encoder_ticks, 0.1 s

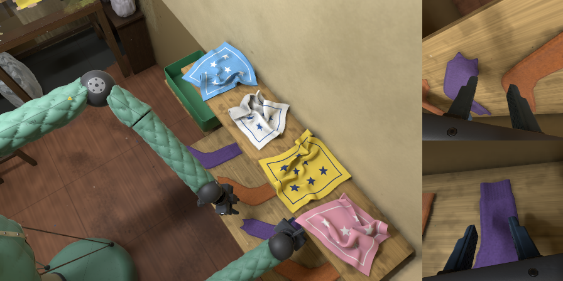R joints 32 17 -1 76 26 -67 -14, 1012 -415 841, 67 12 -73, 18 -98 0, 44. L joints 91 6 -119 83 68 -40 54, 851 -222 865, 38 -32 -87, 63 78 -1, 42. Torso joints 742. Base. Camera 624 -424 2079, 23 37 -90, 83 -55 -2
2417,2241,2038,2917,2340,1290,1888,44,3089,2113,696,2989,2822,1594,2667,42,742,0,0,2048

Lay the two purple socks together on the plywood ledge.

2439,2234,2036,2874,2339,1313,1875,44,3062,2078,704,2926,2853,1643,2561,42,745,0,0,2048
